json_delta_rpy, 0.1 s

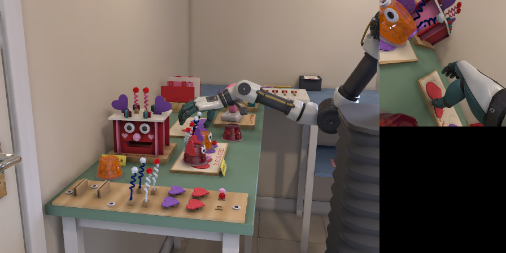R 628 -299 42, 54 -14 -83, 76 52 40, 76, tips 14 2 124, 21 92 126, 4 92 125, -12 93 121, -28 94 107. Base. Camera 345 1119 434, 20 -94 -27, -98 -20 0

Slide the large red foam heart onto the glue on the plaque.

{"arm": {"position": {"x": 4.7, "y": 0.2, "z": 0.1}}}
